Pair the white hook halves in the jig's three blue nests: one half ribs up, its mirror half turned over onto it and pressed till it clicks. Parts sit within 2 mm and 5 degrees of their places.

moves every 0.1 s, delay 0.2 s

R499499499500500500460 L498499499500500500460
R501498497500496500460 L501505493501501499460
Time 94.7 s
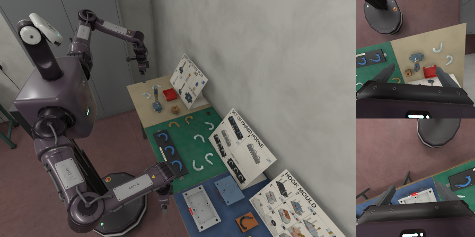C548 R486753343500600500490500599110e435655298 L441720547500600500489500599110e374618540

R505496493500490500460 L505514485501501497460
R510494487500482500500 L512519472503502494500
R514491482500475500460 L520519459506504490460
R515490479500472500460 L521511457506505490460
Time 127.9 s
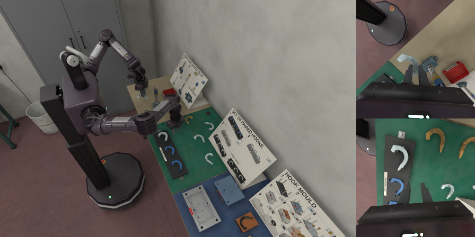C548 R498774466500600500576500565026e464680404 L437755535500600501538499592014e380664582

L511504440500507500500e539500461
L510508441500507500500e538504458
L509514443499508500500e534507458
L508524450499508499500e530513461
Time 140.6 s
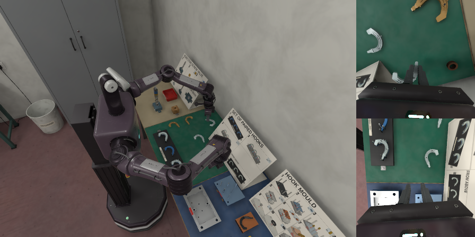C548 R551766400485595527587500550026e502682336 L558786506509598484518514597011e480694526

R500474530532495513500e508513507 L492455461474506482500e462511533
R500474530533496512500e506516506 L489462455475506481500e462518526
R499473528533496511500e505524502 L486467450475506480500e467522520
R498474526532497511500e504533501 L485474447475505480500e473525514
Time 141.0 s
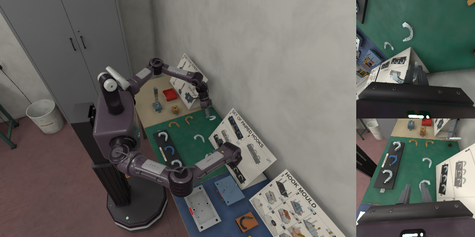C548 R551754414464567564583491556026e504688337 L556765492530580448534542584011e461694544

R498474525531498510500 L484478445475504480500e479526508
R499476524527499509500 L484481447476503480500
R498479523522500508500 L484483450477502480500
R497484521514501505500 L484484456479501482500
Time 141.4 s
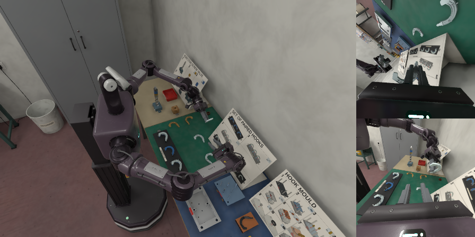C548 R551742426452524584582478553026e506701337 L550753469544545422555555563011e448704551

R496489518506501502500 L486487463483501485500
R496494512 L489490472489500490500
R497498505 L492494480494500495500
L495497488497500498500
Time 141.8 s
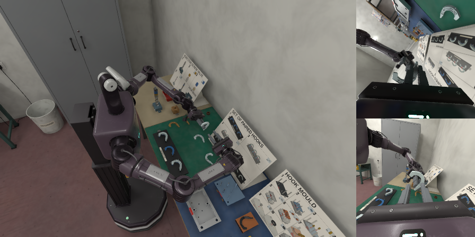C548 R550735435451501587584473547026e506712340 L544746450549508413571554545011e447715550

L497500494499500499500
hold
L498499499
R498499500
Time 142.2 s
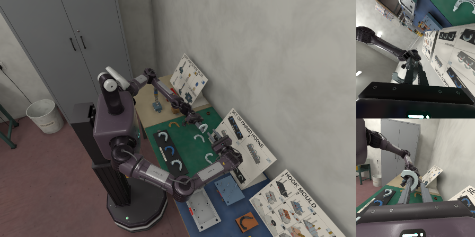C548 R550735437451500587584473547026e506712340 L542744445549500413574553542011e449718549

L499499500
hold
hold
hold
hold
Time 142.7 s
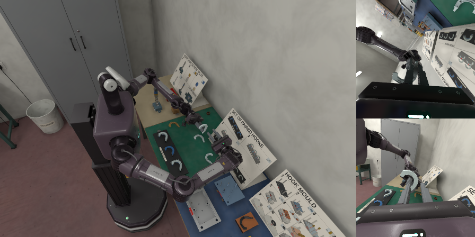C548 R550735437451500587584474547026e506712340 L542744444549500413574553542011e449718549

R498500499
R498500498
hold
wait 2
R495498507501500500500
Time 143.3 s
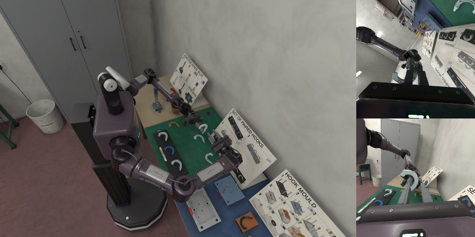C548 R550735436451500587584473547026e506712340 L542744444549500413574553542011e449718549

R491497515501499499500
R488498519501499499500
R488498519501500499500
R489499515
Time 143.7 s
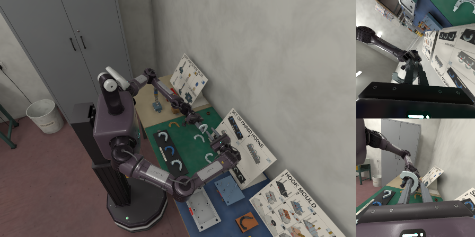C548 R548735441450500587583472548026e506713340 L542744444549500413574553542011e449718549

R493498509
R496500504
hold
hold
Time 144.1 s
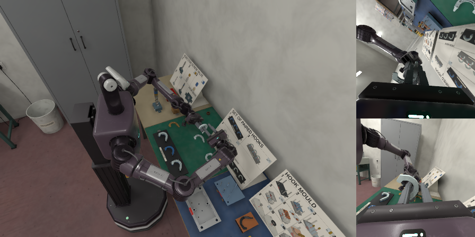C548 R544734447450500587583472547026e506716341 L542744445549500413574553542011e449718549

R499499499500500500474
hold
hold
hold
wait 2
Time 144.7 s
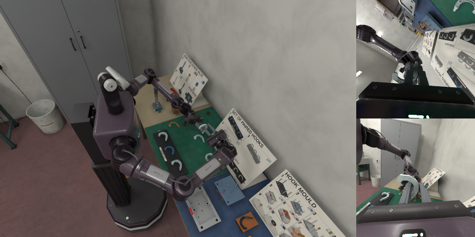C548 R544735447451500587583472547015e506716342 L542744444549500413574553542011e449718549

hold
hold
L499499499500500500515
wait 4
L499500500
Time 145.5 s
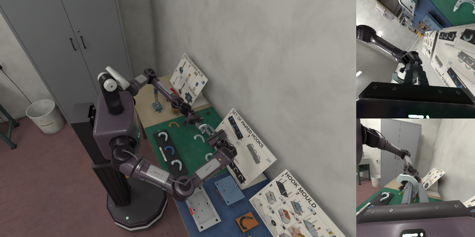C548 R544735447451500587583472547014e506716342 L542744444549500413574553542018e449718549

R500500494 L496500506e499495502
R503503483499500499500 L491501516502500501500
R496513477491500495500 L490508522509500504500
R482526478480500490500 L493521523519501509500
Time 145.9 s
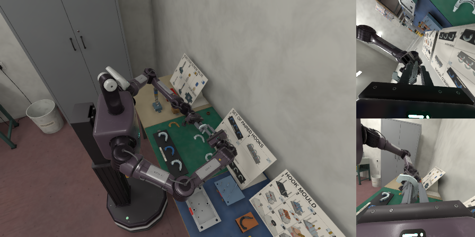C548 R544735446450500587583472547014e506716341 L542745446549500413574553542026e448717549

R472535481472501487500 L497529522526501513500
R469538482469501486500e492469485 L501532519529501515500
R469538484468500485500 L504533517530501515500
R469537485468500485500 L505534516530501515500
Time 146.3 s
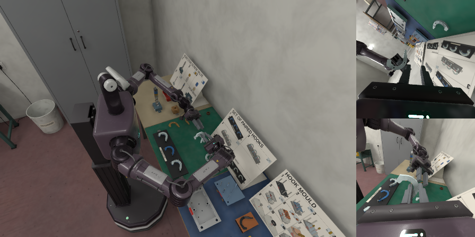C548 R538745437453529584581475554014e503705332 L539753456547528416568550554026e443709552

R469536485468501485500 L504533517530501515500e541480483
R468535485469502484500 L503532518530501515500e545477475
R469532485470502484500 L503531519530502515500
R471531485470502484500 L502530518530502515500
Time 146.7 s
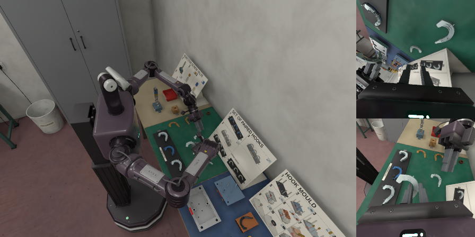C548 R525763430466574559577485563014e501694329 L541768463534571438559535573026e456702548

R474528486472502485500 L502530518529502515500
R477523488476502487500 L502528517528501515500
R480518490482501490500 L501527514523501512500
R483514492489501494500 L500526509514501507500
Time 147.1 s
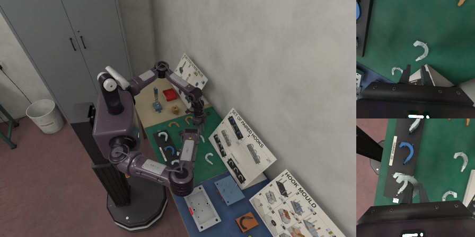C548 R512777423489597520576495564014e506688340 L543782472513596475555513582026e476694532

R487510495494501497500 L499522505507501504500e514506475
R491505498 L499514501503500501500e507503487
R496502499 L499506499e503504495
Le502503496
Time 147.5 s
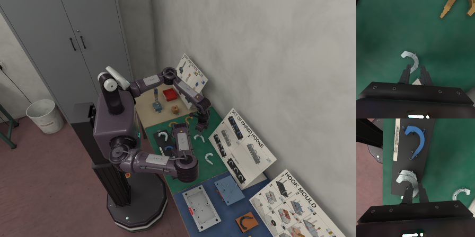C548 R505784420500600501577500563014e510687351 L544793477500600499556501583026e487695516

hold
R499499500
hold
L499499500
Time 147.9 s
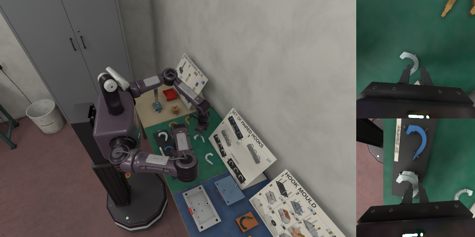C548 R504784420500600500577500563014e510688352 L544795477500600500555500583026e487695515

hold
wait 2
R499507500
R500515500
R500518500
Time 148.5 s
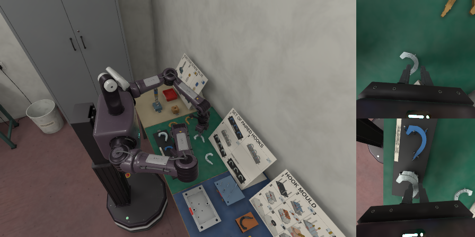C548 R504785420500600501577500563014e510688351 L544795477500600500555500583026e487695516

R499517500500499500500e502506508
R499513500e502504505
R499509500500500499500
R499507499
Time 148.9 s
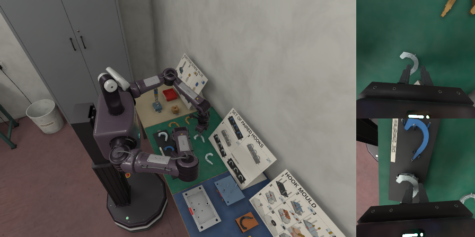C548 R504793420499600500577501564014e511691354 L544795477500600500555500583026e487695516

R499506499
R499507499
R499508499
R499508499
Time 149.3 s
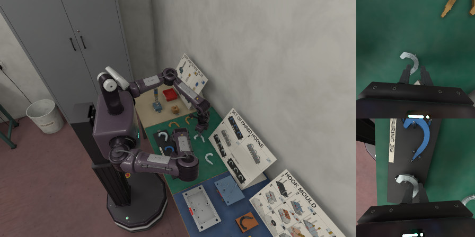C548 R504795420500600500577500564014e511693354 L543795477500600500555500583026e487695516

R499507499
R499503499
R499500499
R499499499
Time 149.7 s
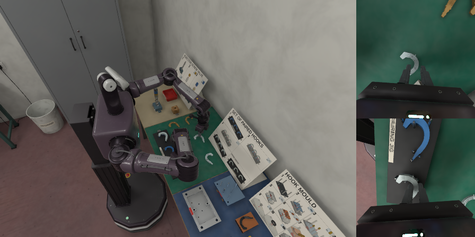C548 R504795420500600500577500564014e511693354 L543795477500600500555500583026e487695515

hold
hold
R499499500500500500512 L498500500
R499499500 L498505500
L498510501501501500500
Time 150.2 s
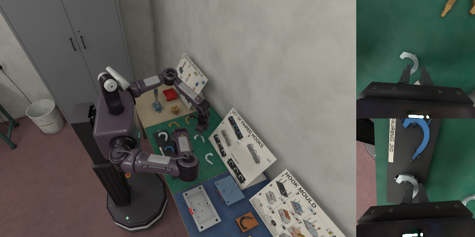C548 R505795420500600500577500564014e511693354 L544795477500600500555500583026e487695516

L499513501
L499512500
L499506500
L499501500
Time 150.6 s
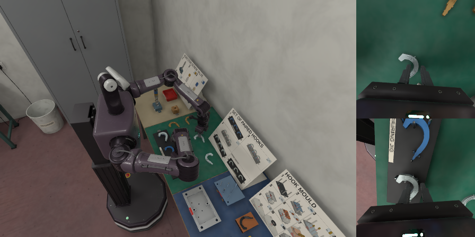C548 R505795420500600500577500564026e511693354 L543799477500600500556500583026e488697515

hold
L499499500500500500474
hold
hold
hold
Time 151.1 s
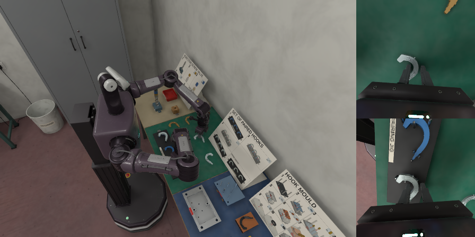C548 R505795420500600500577500564026e511693354 L544801477500600500556500583026e488698514

hold
hold
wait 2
R499491499 L498488499
R501482500 L495476497500501500500
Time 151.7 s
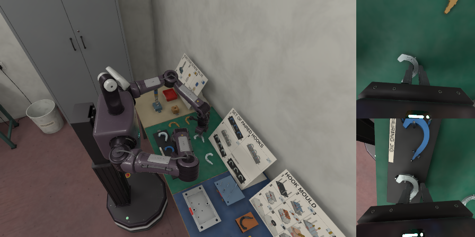C548 R505795420500600500577500564026e511693354 L544801477500600500556500583014e488698514

R509478501500499500500 L485469492500503500500
R520479501500498500500 L473467485500505500500
R534485501500497500500 L461474479500507500500
R543494502500495500500 L454485474500508501500e494483505
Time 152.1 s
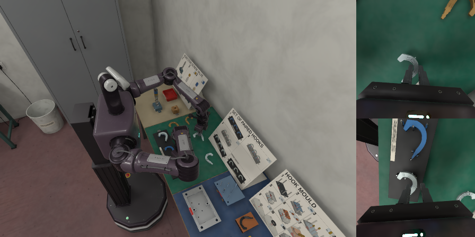C548 R506788420500600500576500565026e511689353 L541792475500600500558500582014e486694517

R547501502499495500500 L450494472500508501500e497485500
R547503501500495500500 L449499472500508501500e500494498
R546505502500495500500 L449502472499508501500e502500497
R545507502500495499500 L451503473499508501500
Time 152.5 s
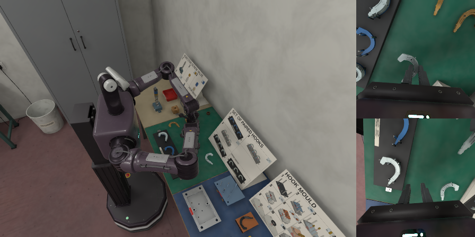C548 R525785421500600500572500569026e511687355 L522784465500600501567499574014e483687521

R543509502500495499500 L457503477500507500500
R540511502500496499500 L464502480500505500500
R530513501500498499500 L473501485500503501500
R519514501500499499500 L481501490500502501500
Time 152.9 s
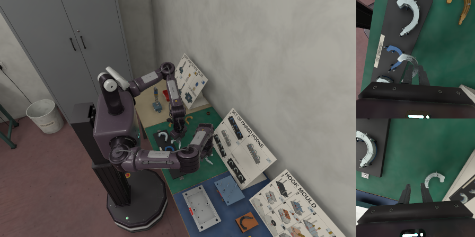C548 R545788422499600500566501575026e512689363 L501786453500600500575500566014e484687519

R509510500 L488500494
R502505500 L494500497
hold
hold
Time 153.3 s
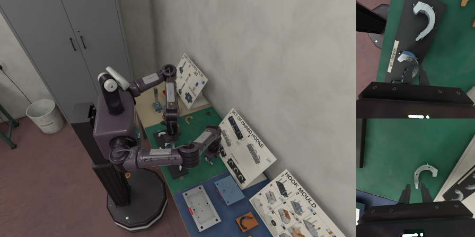C548 R555794423500600500565501576026e513693369 L492786448500600500577500564014e486689515

L499499500
hold
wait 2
L499506499500499499500
L499513499500498499500e502505499
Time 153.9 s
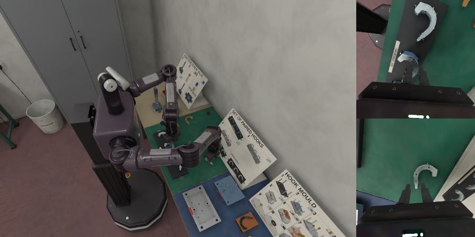C548 R555795423500600500565500576026e513693369 L492786448499600500577500564014e486689515

L499515500500498499500
L500514500500498499500
L499511499
L498509500
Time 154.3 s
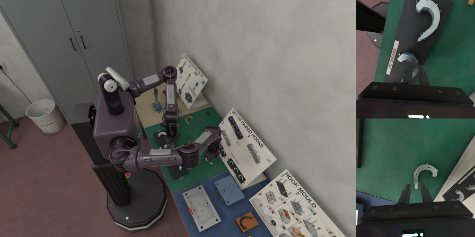C548 R555795423500600500565500576026e513694369 L492791448500600500576500565014e487691514

L499508500
L499507499
hold
L499501500
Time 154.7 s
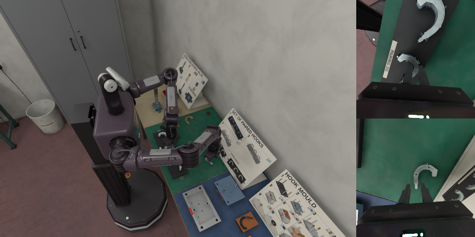C548 R555795423500600500565500576026e513693369 L492796448501600500575499566014e488694514

hold
hold
L499499500
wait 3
R499506500 L499500500500500500512
R499513501
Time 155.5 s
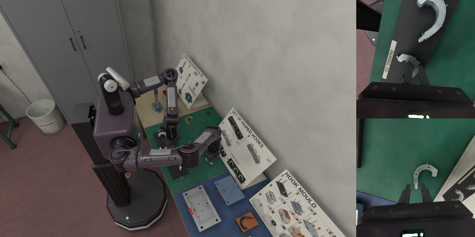C548 R555795423500600500565500576026e513693369 L492796448501600500575499566014e488694514

R498515501
R499512500
R499507499
L499499499
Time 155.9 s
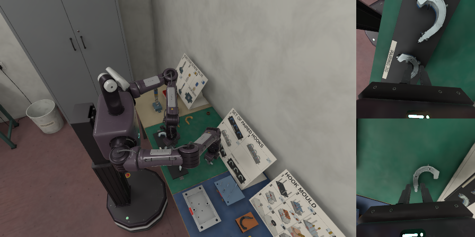C548 R555799423500600500565500576026e513696371 L492796448501600500575499566026e488694514

R499499500
R499499500501500500474
R499499500
hold
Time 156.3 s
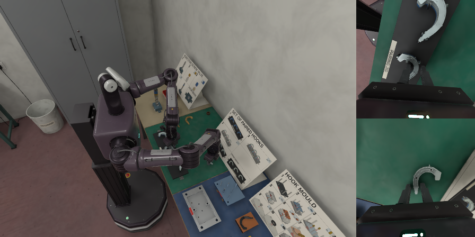C548 R555801423500600500565500576026e513697371 L492796448501600500575499566026e488694513

hold
hold
hold
hold
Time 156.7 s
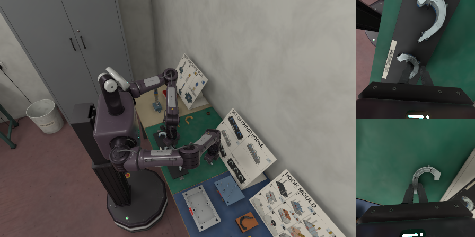C548 R555801423500600501565500576011e513697371 L492796448501600500575499566026e488694513

hold
R499488500 L499489500
R498477501503500499500 L500477500498501500500
R497468505513500498500 L505467500490506501500
R496461508522500496500 L511461501482513502500
R494457511527499495500 L516460502477517502500
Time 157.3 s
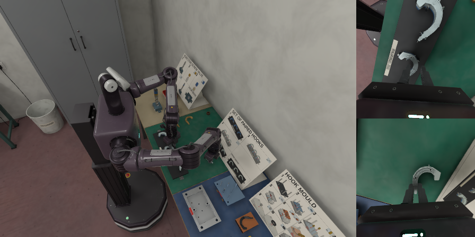C548 R555796423501600502565498576011e513695368 L492791448501600499576500566026e487692515

R492456514529499495500 L519461503473519500500e457499546
R492456515530500495500 L522461505472519498500
R491455515531500494500 L524461506471518496500
R490455515531499494500 L525462505470517494500
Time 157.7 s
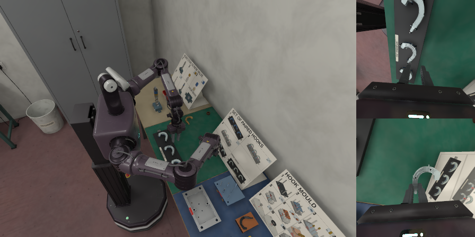C548 R553778428507592539563465570011e507692342 L499774449495594466589520542026e470689536

R489455515530499494500 L524462506471516493500
R488455515530499494500 L525461507470515491500
R487454515530499494500 L526461507470513489500
R487454514530500494500 L526461508470511488500e501510502
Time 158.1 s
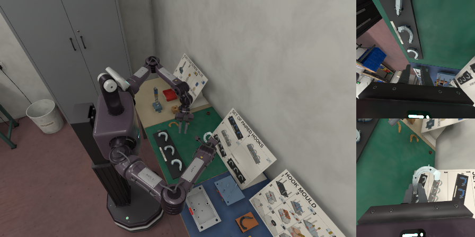C548 R549758435514564575558433546011e495698321 L510757452488572431597523507026e457693546

R487456512529500494500 L525460507469509488500e504512499
R488461510525500495500 L525461507470507487500
R490467508521500496500 L524462506471505487500
R492474507515499497500 L522465504475503489500
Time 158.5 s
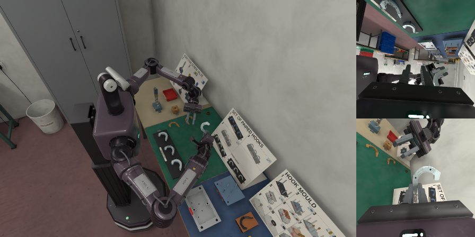C548 R544738441518524595550414512011e487706313 L522739455484536408599501483026e456697547

R493482505508499498500 L519470501480501492500
R495489503504500499500 L514476496488500495500
R497494501 L509484493
L504491492
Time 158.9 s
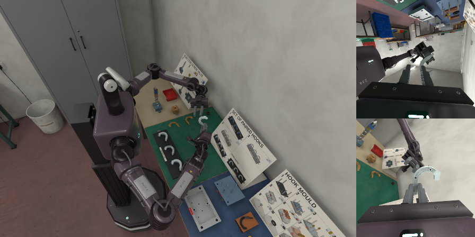C548 R540727444518502598546412493011e486709312 L532723458482503402596477482026e459707545

L500497495
L499499497
hold
hold
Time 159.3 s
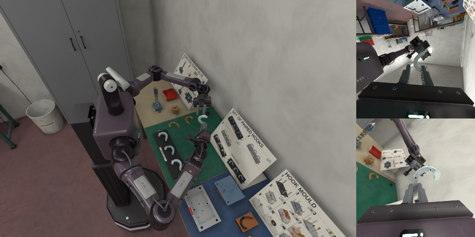C548 R540725444518500598546412492011e486709312 L535719456482500402595475483026e461708544

hold
L497500492
L496500484
L495499479
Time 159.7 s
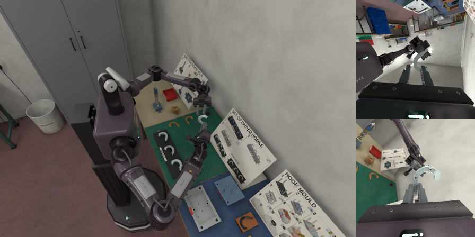C548 R540725444518500598546412492011e486709312 L535719455482500402595475483026e461709544

L494499477
L496499482
L497499489
L497499495
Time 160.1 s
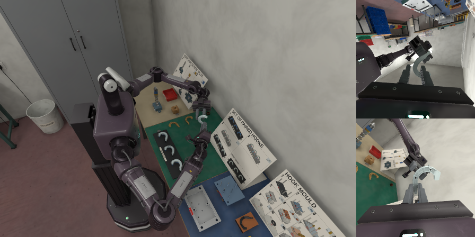C548 R540725444518500598546412492011e486709312 L533719446482500402595475483026e463710542

hold
hold
L499500500500500500474
hold
hold
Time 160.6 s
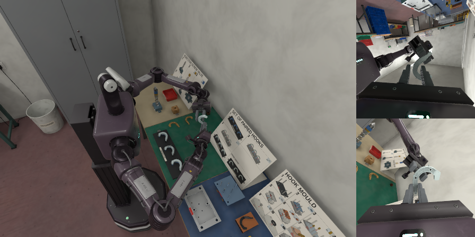C548 R540725444518500598546412492011e486709312 L533719444482500402595475483026e464711542

hold
hold
hold
hold
hold
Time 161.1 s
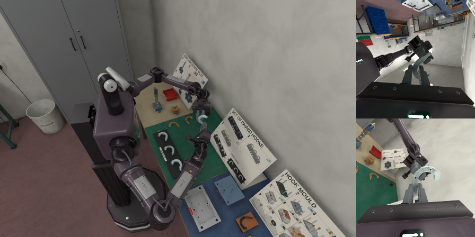C548 R540725444518500598547412492011e486709312 L533719444482500402595475483014e464711542

hold
hold
L499500500
hold
hold
R498498500500500500515
hold
L499500500500500500500
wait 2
